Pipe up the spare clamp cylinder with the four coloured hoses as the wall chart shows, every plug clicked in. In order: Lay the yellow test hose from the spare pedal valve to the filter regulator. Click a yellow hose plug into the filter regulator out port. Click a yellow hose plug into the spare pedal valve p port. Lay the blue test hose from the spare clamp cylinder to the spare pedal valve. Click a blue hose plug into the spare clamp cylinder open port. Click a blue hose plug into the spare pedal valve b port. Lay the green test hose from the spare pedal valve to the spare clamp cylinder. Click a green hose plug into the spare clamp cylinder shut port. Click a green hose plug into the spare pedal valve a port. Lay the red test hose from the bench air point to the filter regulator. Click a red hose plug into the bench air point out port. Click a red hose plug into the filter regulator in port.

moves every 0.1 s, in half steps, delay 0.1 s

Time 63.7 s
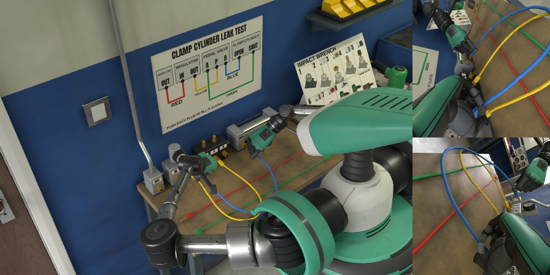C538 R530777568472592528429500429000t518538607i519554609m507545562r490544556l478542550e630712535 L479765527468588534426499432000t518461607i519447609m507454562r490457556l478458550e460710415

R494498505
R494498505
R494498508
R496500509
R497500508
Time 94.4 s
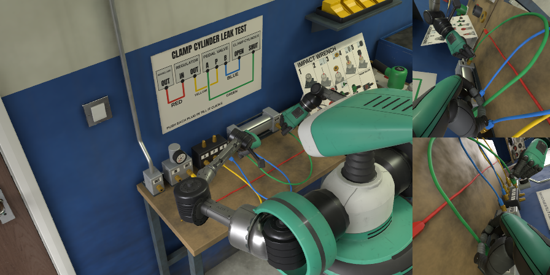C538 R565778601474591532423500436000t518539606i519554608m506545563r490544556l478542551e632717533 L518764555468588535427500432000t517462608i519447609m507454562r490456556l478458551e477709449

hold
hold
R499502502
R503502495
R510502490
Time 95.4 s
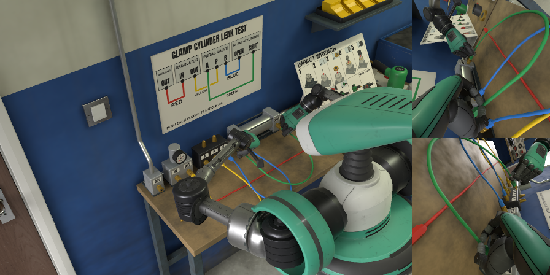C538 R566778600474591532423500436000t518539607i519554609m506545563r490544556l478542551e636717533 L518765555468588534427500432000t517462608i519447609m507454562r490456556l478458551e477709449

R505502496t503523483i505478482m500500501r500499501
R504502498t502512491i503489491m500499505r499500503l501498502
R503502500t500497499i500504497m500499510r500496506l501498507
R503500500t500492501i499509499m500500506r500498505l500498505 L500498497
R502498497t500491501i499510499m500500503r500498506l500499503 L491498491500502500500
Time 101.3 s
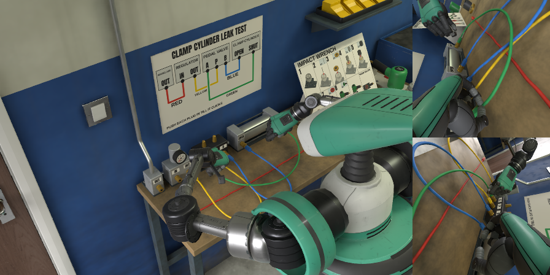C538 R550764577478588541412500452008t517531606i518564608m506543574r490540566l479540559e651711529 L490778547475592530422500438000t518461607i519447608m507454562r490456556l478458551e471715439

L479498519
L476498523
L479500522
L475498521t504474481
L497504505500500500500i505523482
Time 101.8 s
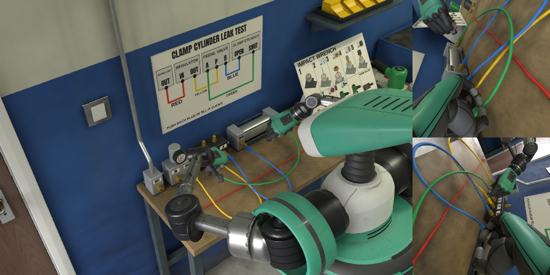C538 R550764576478588541412500452008t517531606i518564608m506543574r490540566l479540559e651711529 L489778548476592530422499438000t518461606i519447607m507454562r490456556l478458551e472715440

hold
hold
Li505523481
hold
hold
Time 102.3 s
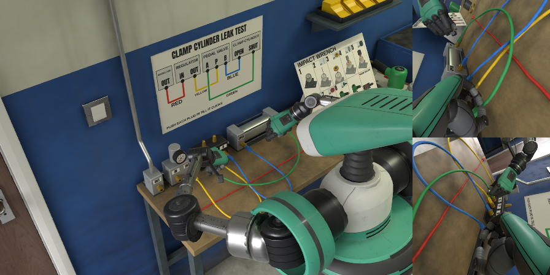C538 R550764577478588541412500452008t517531606i518564608m506543574r490540566l479540559e651711529 L490778548476592530421500438000t518461607i519447608m507454562r490456556l478458551e471715440

L495502507
L499502502
L505502496
L509502491
L511502491
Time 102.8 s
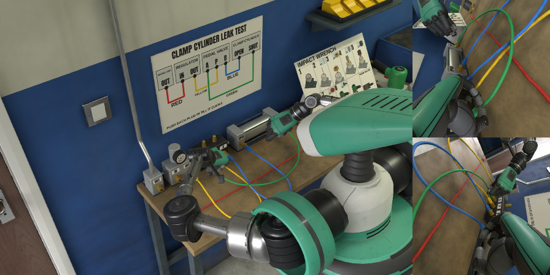C538 R550764577478588541412500452008t517531606i518564608m506543574r490540566l479540559e651711529 L490778547476592530422500438000t518461607i519447608m507454562r490456556l478458551e471715439

L510502493
hold
L509502494
Li506523480
hold
R504498501500504500500 L508502496t504476482i505521482m500501501r500501501l500500501
R510498500500508500500 L507502497t502488491i502510491m500500502r500502503l500500503
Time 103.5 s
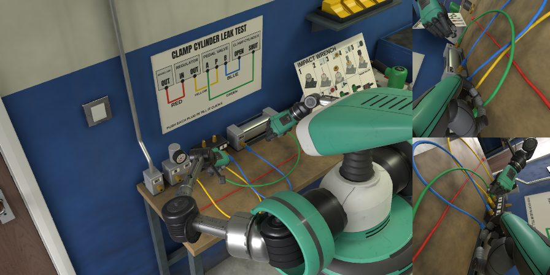C538 R549765577478589541412500452008t517531606i518564608m506543574r490540566l479540559e651711529 L491778547475592530422500438000t517461607i519447609m507454562r490456556l478458551e470715438

R516498502500514500500 L506502499t501503499i500495498m500503507r500501505l501502506
R520498502500520500500 L504502501t500508501i498490499m500503509r500502505l501502507
R524496505500524500500 L504500501t500509501i497489500m499501508
R527496504502526501500 L502496497t501507500i498493501m499499505r500500502l500501503
R527498504502526501500 L502490497t501503499i500498500m500499502r500500502
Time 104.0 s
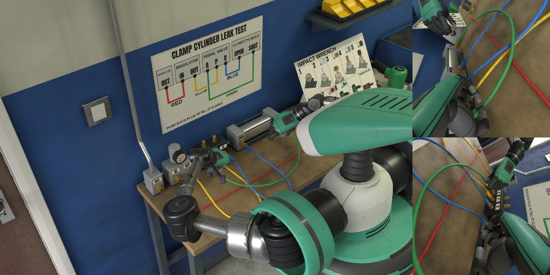C538 R554764578484589543406500465008t517531606i518564608m506543574r490540566l479540559e655709527 L491778547476592530421500438005t517468607i518438607m507458572r490459562l479460558e471715439

R527500504500526500500 L503480495t500500499m500500501r500500502
R527500507500526500500 L502470497t500499500i500501500m500500501r500500502
R527498507500526500500 L502456497r500500502
R527498507500526500500 L497454490500494500500t500499500e485472490
R528500505500526500500 L491462481500482500500e479470478
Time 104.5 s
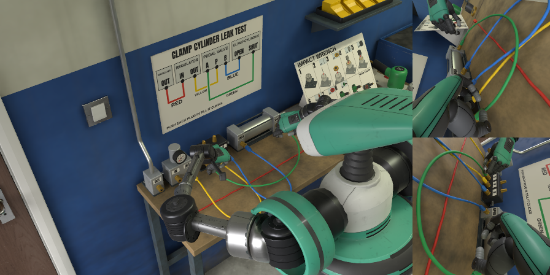C538 R561764580494588547401500487008t517531606i518564608m506543574r490540566l479540559e661707524 L492773546476592530422500438008t518470606i518436608m506457574r490459565l478461559e469713438

R528502505500528500500 L485472470499472502500e475470470
R525500506500528500500 L482478463499466502500e476474465
R524498507500526500500 L479480460500464503500
R525500506500526500500 L479484460500462503500
R527504507500526500500 L479488460500462503500
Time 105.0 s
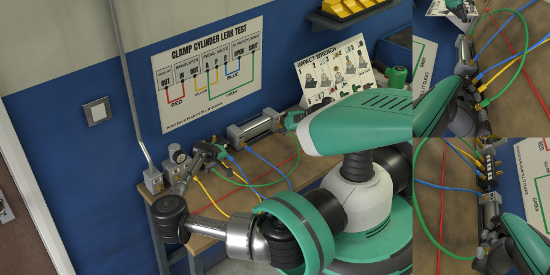C538 R568764582505588547401500511008t517531606i518564608m506543574r490540566l479540559e664705522 L488765539468592524438499422008t518469606i518436608m506457574r490459565l478461559e464706430

R527502507500528500500 L481490462500462503500
R527502507500528500500 L481492462500462503500
R527502507500526500500 L479494460499462502500
R527504507500526500500 L479496460499462502500
R527504507500526500500 L479498460500462503500
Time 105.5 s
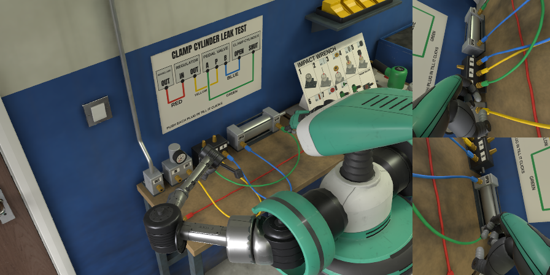C538 R575765583516588544406500534008t517531606i518564608m506543574r490540566l479540559e666704521 L482763528460591512467498406008t518469606i518436608m506457574r490459565l478461559e461706423

R527504507501528498500 L479498460500462503500
R526504509501526498500 L479500460500462503500e497498488
R526506509500526500500 L478502462500462503500
R527508507500526500500 L478504462500462503500
R527510507500526500500 L479508460499462502500
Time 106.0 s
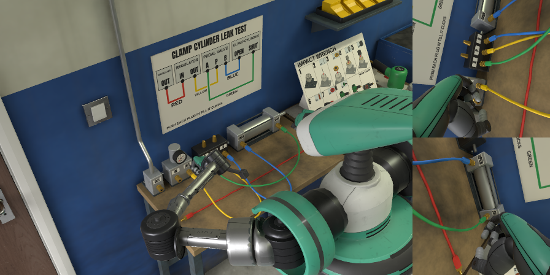C538 R582766585526588539416500555008t517531606i518564608m506543574r490540566l479540559e667704520 L477763518456590499499498400008t518469606i518436608m506457574r490459565l478461559e460706419

R524510507500526500500 L479510460498462503500
R524510507498524499500 L479514460499462504500
R523510506500522497500 L480516463500462503500
R521512508501520498500 L478522465500464503500
R518514506500518500500 L480524466499468502500
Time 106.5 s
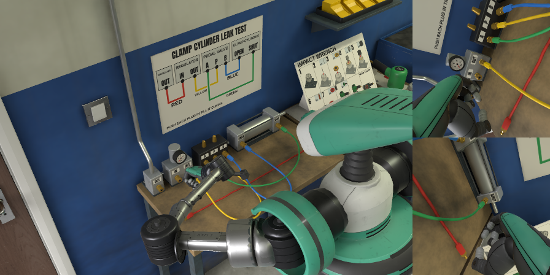C538 R589769587534588532430501571008t517531606i518564608m506543574r490540566l479540559e666705520 L471766507457589484532499405008t518469606i518436608m506457574r490459565l478461559e460709417

R517514504500516500500 L484526471499474502500e502506501
R513514502500514500500 L486528475499476502500
R510514503500512500500 L490528480499480502500
R509514504500510500500 L492526484499484502500
R508510503 L495518489
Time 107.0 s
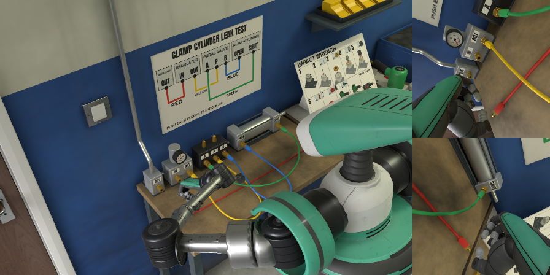C538 R593772588538588528440500580008t517531606i518564608m506543574r490540566l479540559e665707521 L467772500461588474553499415008t518469606i518436608m506457574r490459565l478461559e461712417

L496510495500496500500
hold
L500498500
hold
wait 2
R489512495 L507512507
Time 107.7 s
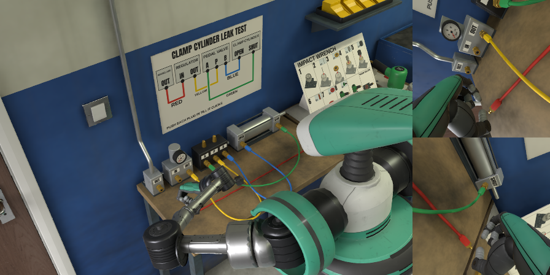C538 R594774588539588527442500582008t517531606i518564608m506543574r490540566l479540559e665708521 L467775498462588473557499418008t518469606i518436608m506457574r490459565l478461559e461713417

R478526489500502500500 L514526515502498501500
R470538486e476520513 L518538520
R474540489 L516540519
R483536493 L512536511
R493534495 L505530503
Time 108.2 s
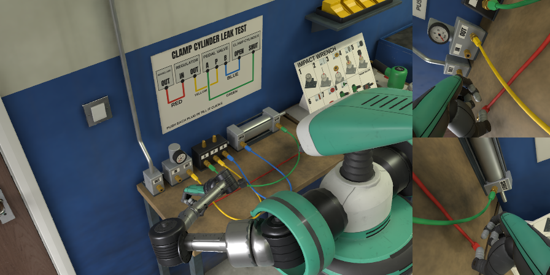C538 R589781586539588527443500582008t517531606i518564608m506543574r490540566l479540559e661711523 L470782502462588473558500418008t518469606i518436608m506457574r490459565l478461559e463717421

R501526498 L500524500502500501500
R501520498 L500518500
hold
hold
Rt500502500i500498500 Lt500498500i500503500
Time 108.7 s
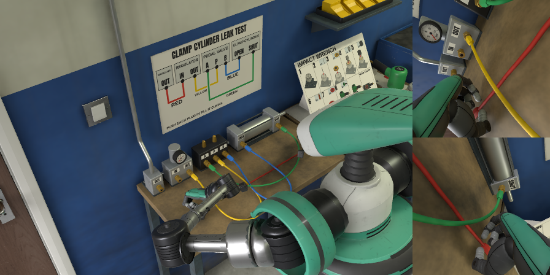C538 R589786586539588527443500582008t517531606i518563607m506543574r490540566l479540559e659714523 L470786503461588474558501418008t517469606i518436608m506457574r490459565l478461559e465719423

Rt500504500i500496500 Lt500496500i501505500
R500504500i500496501
Ri500496501 Lt500497500i500505500
Rt500502501i500496501 Li500504501
Rt500502500i500495500 Li500504501
Lt500498501i500504501
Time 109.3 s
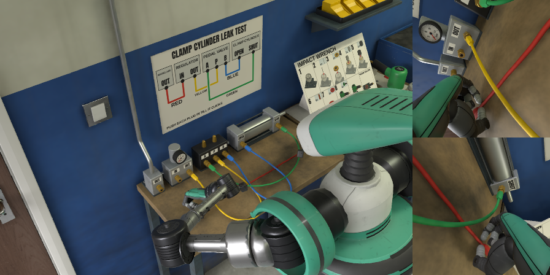C538 R588786586538588527443500582001t517535606i518559608m507543574r490540566l479540559e659714523 L470786503461588474558501418000t517465606i518442607m506457574r490459565l478461559e465719423

Rt501502500i501495500 Lt500497500i500505500
Rt500502500 Lt500497500
Rt500502500i500496500 Lt500497500i500505500
Rt500503500i500495500 Lt500496500i501505500
Rt500504500 Li501505499
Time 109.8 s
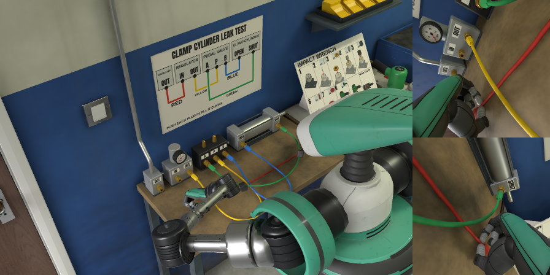C538 R588786586538588527443500582000t517537607i519555608m507543574r490540566l479540559e659714523 L470786503461588474558501418000t517463607i519445608m506457574r490459565l478461559e465719423

Rt501505498i501496498 L501508496t501495497i501505497
Rt502515491i503486491m500500497r500500498l500500498 Lt502485490i503514490m500500497r500500498l501499498
Rt504523483i505479484r500500497 Lt504477483i505521483r500500497
Rt504525481i505477482m500500497r500500497l500500497 Lt504476482i505523482m500500497l501499497
R502504497m500500497r500500497 L502504497m500500497r500500497
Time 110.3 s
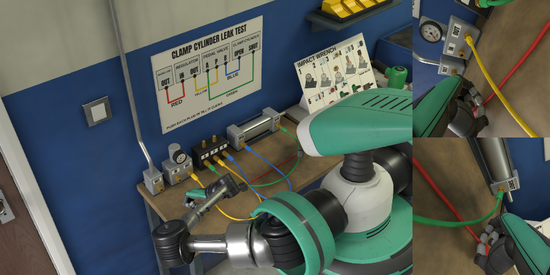C538 R588786586538588527443500582000t517538606i519554607m507544572r490540564l479540558e659714523 L470786503461588474558501418000t517461606i519446607m506457572r490459564l479460558e465719422

R505494489m500500497r500500497l501501498 L508494489m500500497r500500497l500500498
R512484479m500500497r500500497l501501498 L516484482m500500497l500500498
R518472471m500500497r500500497l500501498 L521472474m500500497r500500497l500500498e491486489
R520466465t503522485i504480486m500500497l500500498 L525466469t503479485i504520485m500500497l500499498
R519466467t503518488i504483489m500500497r500501497l500500498 L524468470t502483489i503516489m500500497r500499497l500499498
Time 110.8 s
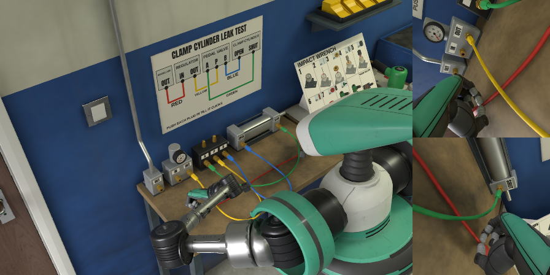C538 R590783582539588527443500582000t517539607i519554608m507544567r490540560l479541554e662712522 L473784500461588473557501418000t518461606i519447608m506457567r490459560l479460554e464718421

R514472473t502515491i503486491m500500497l500501498 L521474478t502485491i503514491m500500497r500499497l500499498
R509484484i503486491m500500497r500501498l500501498 L511484488t502486491m500500497l500499498
Rt502513492i503488492m500501498r499501498 Lt502488492i503512492m500499498r500499498l500499498
hold
Rm500501500r499502499 Lm500498499r499498499
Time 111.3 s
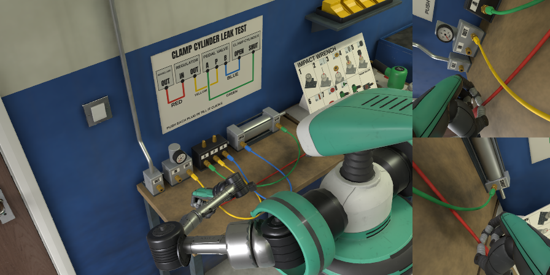C538 R593778577539588527443500582000t517538607i519553608m507544563r490541556l478542551e667707520 L477778495461588473558501418000t517462607i519447608m506456563r490458556l478458551e462716419

Lm500499500
Rr500501500 Lr500499500
hold
hold
R516494477500498500500 L514494478
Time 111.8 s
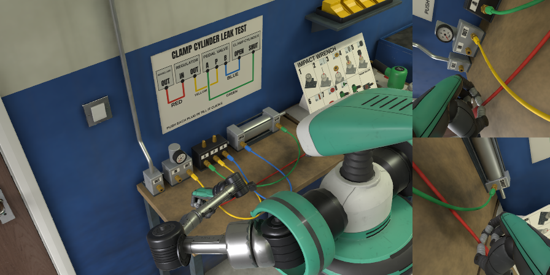C538 R593778577539588527443500582000t517538607i519553608m507545563r490543556l478542551e667707520 L477778495461588473558500418000t517462607i519447608m506455562r490457555l478458550e462716419

R537488452500496500500 L529490457500502500500
R554482428500494500500 L544486435500504500500
R559482417500490500500t502516490i503486490 L551486426500506500500e492494467
R551492421500480500500t503518488i504483489 L551492421500512500500
R535502437498470499500t503521486i504481487 L547500431500520500500t502485491i503514491
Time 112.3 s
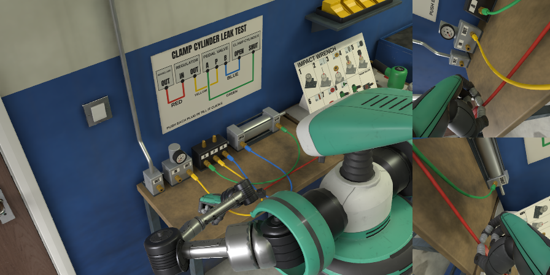C538 R602775565537588529439500579000t517538607i519553608m507545563r490543556l478542551e675697513 L485776484461588474555501417000t517462607i519447608m506455562r490457555l478458550e461716413

R509504460498464499500t504523484i505480485 L530504455497528500500t503482489i504516489
R487498483498462499500t504525482i505478482 L509500484497534500500t503480487i504518487
R472496497500460500500t504524482 L492498504497536500500t503482489i504516489
R467492501499460502500t503520486i504481486 L485496511500536500500t502485491i503514491
R462490498499460502500t504522484i505479484 L485494514500534500500t503483489i504516489
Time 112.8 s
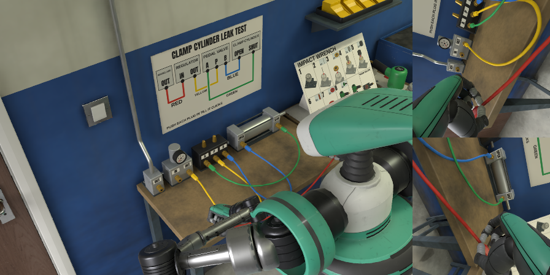C538 R603774556528588539418500558000t517539607i519553608m507545563r490543556l478542551e681687506 L490776475455588484533500406000t518461607i519447608m506455562r490457555l478458550e459713402

R460484494500460500500t504525482i505478482 L486490512500534500500t503480486i504519486
R457482491500460500500t504526481i505477481 L486486512500536500500t503481487i504518487
R453478491500460500500 L485484514500536500500t502485491i503514491m500500499e497466459
R449474488499460502500 L488482513500536500500t502482489i503516489
R446472486499460502500 L488480513500536500500t503480486i504518486m500500501
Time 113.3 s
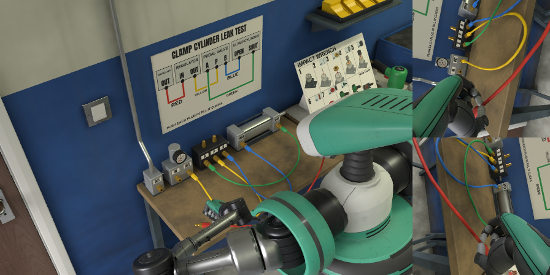C538 R592771555513588545404501526000t518539607i519554608m507545563r490543556l478542551e680686506 L487773479452588498503500400000t518462607i519447608m506455562r490457555l478458550e458707391

R440470484500462500500 L490478510500536500500t503478484i504520484m500500501
R431470480502462501500 L489474512500536500500t504476482i505522482
R417468478500462500500 L489474512498536499500t504475481i506523481
R407468475500462500500i506476480 L487474515498536499500
R398470474500464500500 L483472517501536498500
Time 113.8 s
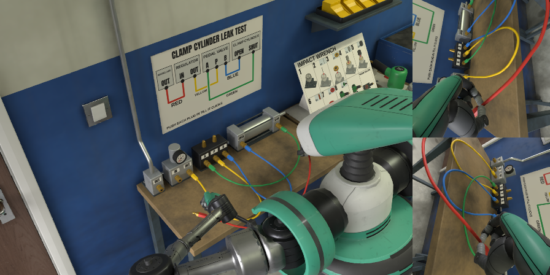C538 R575764551497588547400500493000t518539607i519554608m507545563r490543556l478542551e677691511 L484768483454588513472499404000t518461607i519447608m506455563r490457555l478458550e459701382

R397472473500468500500e441582549 L476470520501534498500i506523481
R397472473500470500500 L471470523500534500500
R394474473502472501500 L466468527499536502500
R392484479499476502500t504523483i506478483 L461470531500536500500
R389494490499480502500t504525480i506476480 L457474536498536499500
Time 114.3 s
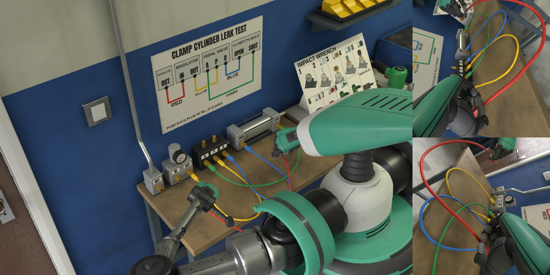C538 R548757544484588544406500465000t518539607i519554609m507545563r490543556l478542551e661712523 L478760489460588526444499417000t518461607i519447608m506455563r490457555l478458550e460697379

R390506500500486500500 L449488547498534499500
R392516506502490501500t504525481 L444502558500532500500
R402522513502492501500 L447516560501526498500e488502565
R414524517 L453524555501518498500
R428524518 L462524546500512500500
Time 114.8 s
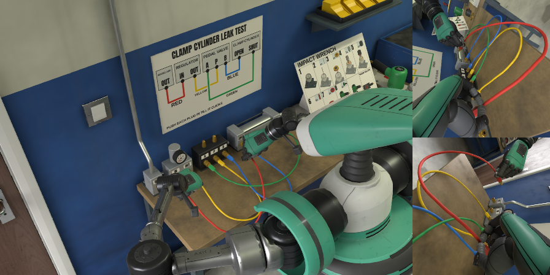C538 R521759544479589541412500453000t518539607i519554609m507545563r490543556l478542551e634725530 L465759501469588535424500435000t518461607i519447608m506455563r490457555l478458550e457696390

R441524517 L470524535500510500500
R455520515 L477518528502508501500t503476483i505522482
R466514513 L482514522t503480486i505519485m500500499
R481508506 L489508512500502500500t502484490i504516489
R493502503t503522484i505479483l500500499 Lt501487492i503513491
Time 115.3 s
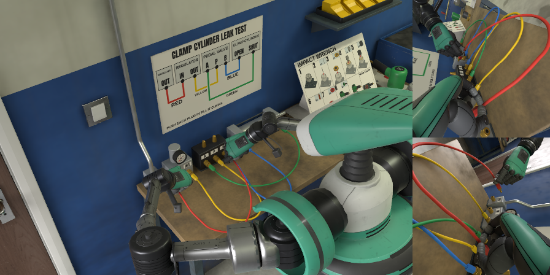C538 R506764547478589541412500453000t518539607i519554609m507545563r490543556l478542551e619728530 L458764511472588538419500441000t518461607i519447609m506455562r490457555l478458550e457699400

R502500501t502518488i504482487m500501498r500501498l500501499 L500500500
Rt502514492i503486491 Li503513491
Rt502513492i503487491m500500499r500501499 Lm500500501
Ri503487491m500500501r500500501
Rl500499501
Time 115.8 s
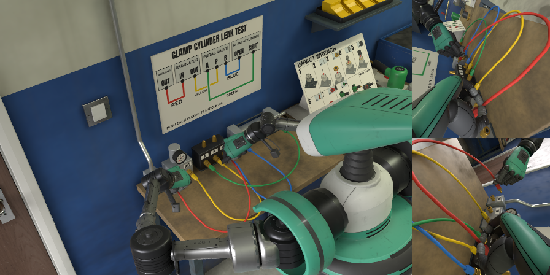C538 R505764548478588541412500453000t518538607i519554609m507546561r490544554l478543550e619728529 L457765511473588538419500442000t518461607i519447609m506455562r490457555l478458550e457700401

Rm500500501 L497506498
L491522496497496498500
Rl501500500 L485536497493494495500
L482544497492494494500
L480542498492494497500
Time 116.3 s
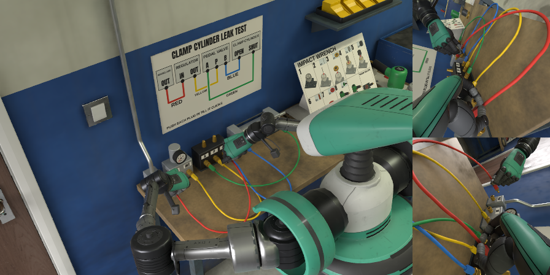C538 R505764548478588541412500453000t518538607i519554609m507545562r490544555l478542551e619728530 L455769511473590536420500440000t518461607i519447609m506455563r490457555l478458550e457701402

L482536502495494497500
L485528504497496498500e502506518
L488520506
L494510505
L496504502
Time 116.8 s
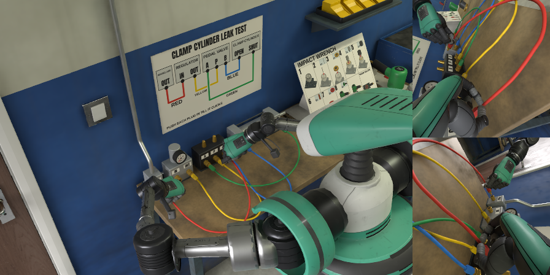C538 R505764548478588541412500453000t518538607i519554609m507545562r490544556l478542551e619728530 L451777511475592531422500437000t518461607i519447609m506455563r490457555l478458550e457704407

hold
hold
hold
hold
hold
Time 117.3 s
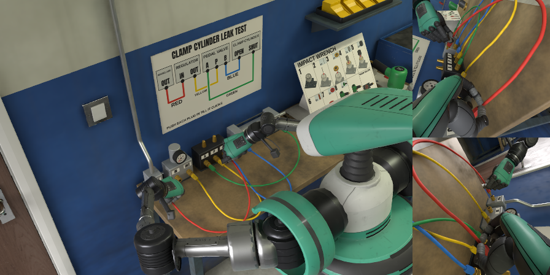C538 R505764548478588541412500453000t518538607i519554609m507545562r490544556l478542551e619728530 L451778511474592531422499437000t518461607i519447609m506455563r490457555l478458550e458704407

hold
hold
hold
hold
hold
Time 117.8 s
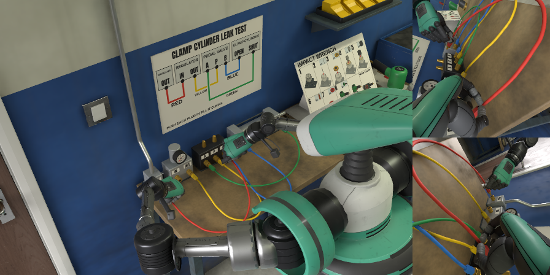C538 R505764548478588541412500453000t518538607i519554609m507545562r490544556l478542551e619728530 L451778511474592531422499437000t518461607i519447609m506455563r490457555l478458550e457704407

hold
hold
hold
hold
hold
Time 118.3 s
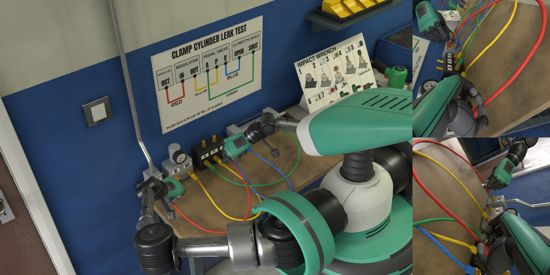C538 R505764548478588541412500453000t518538607i519554609m507545562r490544556l478542551e619728530 L451778511474592531422499437000t518461607i519447609m506455563r490457555l478458550e457704407

L500496503
L501496506
L499496509
L497498508498500499500
L494498508
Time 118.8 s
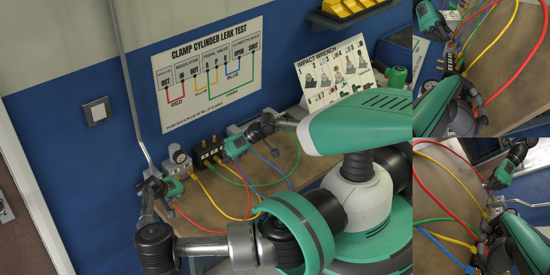C538 R505764548478588541412500453000t518538607i519554609m507545562r490544556l478542551e619728530 L450778512474592531422499437000t518461607i519447609m506455563r490457555l478458550e458704408

L493498507
L495500507
L495500507
hold
hold
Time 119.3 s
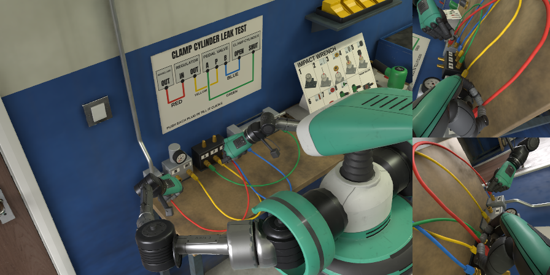C538 R505764548478588541412500453000t518538607i519554609m507545562r490544556l478542551e619728530 L449778514475592530422499437000t518461607i519447609m506455563r490457555l478458550e458705410

Lt502484490i504515489
Lt502482488i504518487
Lt503480486i505520485
L496498502t503476483i505522482
L493496503t504475480i506524479
L491496506
L489498509
